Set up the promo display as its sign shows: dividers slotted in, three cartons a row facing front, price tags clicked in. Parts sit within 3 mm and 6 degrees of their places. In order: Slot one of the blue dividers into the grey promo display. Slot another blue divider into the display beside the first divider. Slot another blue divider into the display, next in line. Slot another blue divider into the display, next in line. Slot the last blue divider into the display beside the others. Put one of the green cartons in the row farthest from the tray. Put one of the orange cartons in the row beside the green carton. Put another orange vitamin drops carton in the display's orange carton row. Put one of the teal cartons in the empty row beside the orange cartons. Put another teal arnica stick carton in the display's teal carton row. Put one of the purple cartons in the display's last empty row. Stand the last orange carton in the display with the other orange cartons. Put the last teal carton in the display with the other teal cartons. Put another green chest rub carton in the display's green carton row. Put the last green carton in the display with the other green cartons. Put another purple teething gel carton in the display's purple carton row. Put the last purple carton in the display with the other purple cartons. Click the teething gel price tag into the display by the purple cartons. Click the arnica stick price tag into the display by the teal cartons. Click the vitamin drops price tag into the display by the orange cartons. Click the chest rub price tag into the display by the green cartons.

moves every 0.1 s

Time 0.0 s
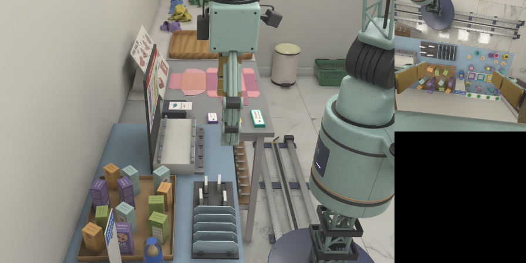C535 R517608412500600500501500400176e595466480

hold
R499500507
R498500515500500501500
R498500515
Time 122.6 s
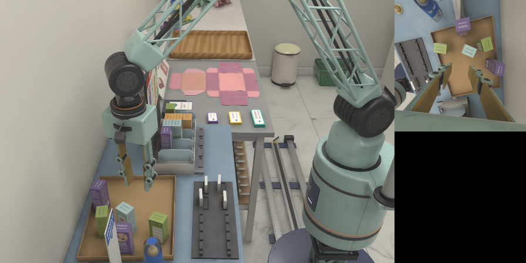C535 R457690453502600502407501537051e545531484

R468514469498520502500
R476513477498515502500
R486512486498509502500
R493511494498505502500
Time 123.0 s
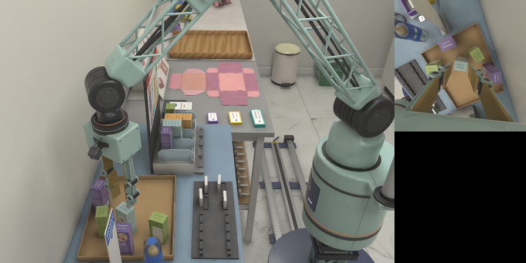C535 R448695445501600501416501555051e536539477

R497507498
hold
R500500500
hold
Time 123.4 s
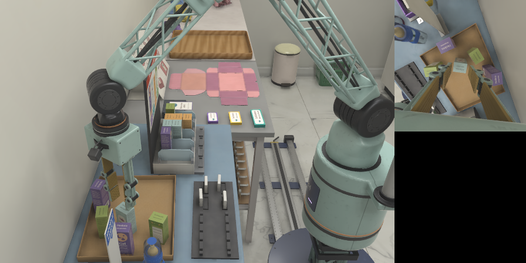C535 R448696445500600500417500555051e535539477

R500501500
R500507499
R500513499
R500518499500501500500
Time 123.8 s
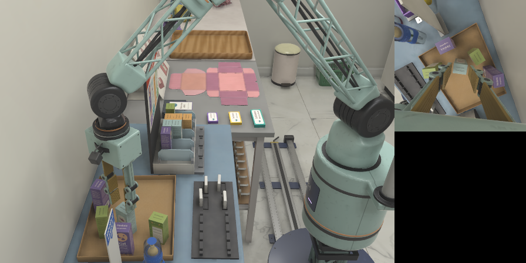C535 R448699444500600500417500555051e534540477

R500519500
R500515500
R500510500500500500490
R500504500
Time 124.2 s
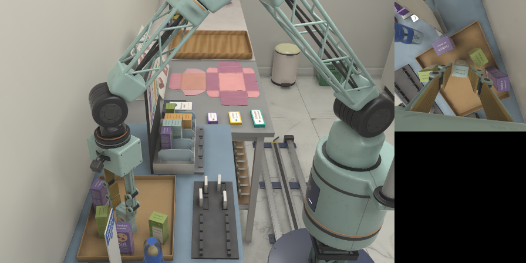C535 R448705444500600500417500556051e531543476

hold
hold
hold
hold
R500497500
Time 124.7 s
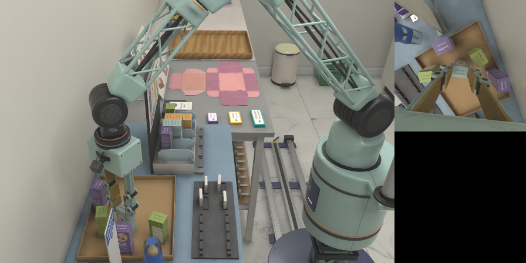C535 R448705444500600500417500556044e531543476

R500488500
R501476502500499500500
R505465508500495500500
R512459517500488500500
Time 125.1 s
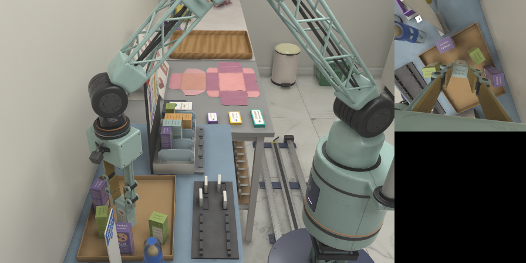C535 R449696446500600500416500554044e536539478

R522460532500478500500
R530464544500470500500
R534471550500466499500
R535476551501466498500
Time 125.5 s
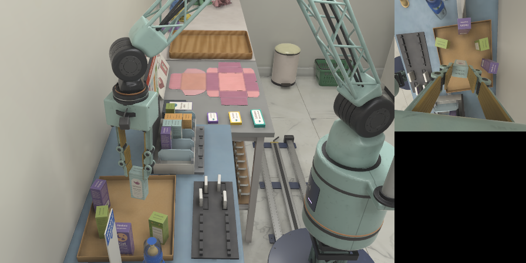C535 R460681462498600499401499517044e551525490

R533480551502466498500
R532481551502466499500
R530483551502466499500
R528484551502467498500
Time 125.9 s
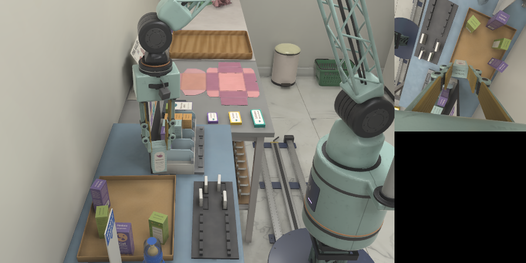C535 R473673484498600498406497467044e566516502

R526485551502468498500
R523487551502468498500
R521488552502468498500
R519490553503468498500
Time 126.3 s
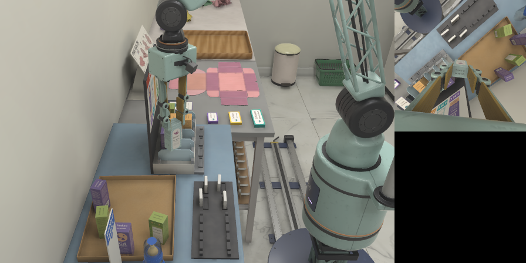C535 R482667505499600498431498428044e577511512

R518491553503468499500
R516493553502468499500
R514495554502469499500
R512496551503471499500
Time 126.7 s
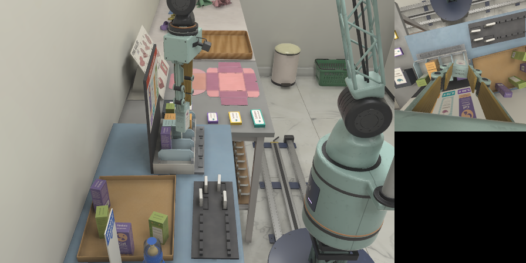C535 R489664528499600498472497404044e584508520

R510499543503476499500
R507503532503482499500
R504507519502489499500
R502508509502495499500
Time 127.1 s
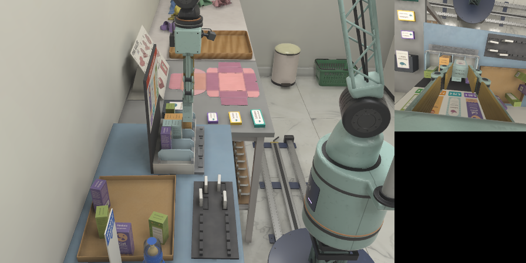C535 R492664542500600498499498400044e585508524

hold
R500502501502500500500
R500500500
hold
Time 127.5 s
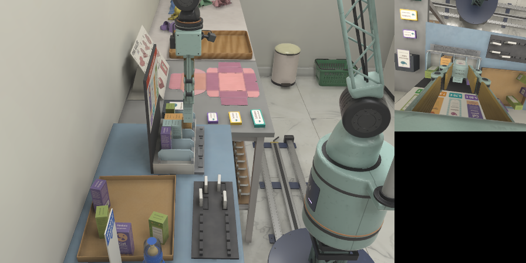C535 R493666542500600500501500400044e584508524

R499504500
R499516500
R497528500
R496533500
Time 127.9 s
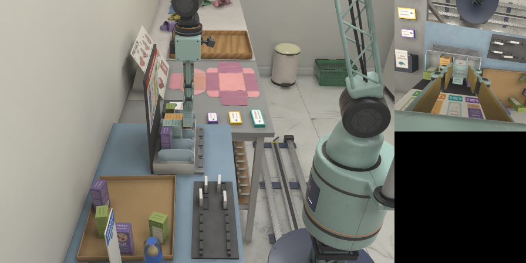C535 R492672542500600500500500400044e579510525

R497532500
R498530500
R498528500
R499524500
